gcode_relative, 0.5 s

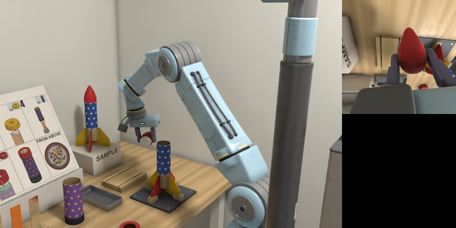R 584 -197 144, -7 -14 -99, -93 -34 12, 43. Camera -258 825 660, 54 -78 -30, -82 -57 1

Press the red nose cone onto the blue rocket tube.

G91 G1 X-33.0 Y16.2 Z54.8 A-18.8 B-3.8 C-4.5 S41.0
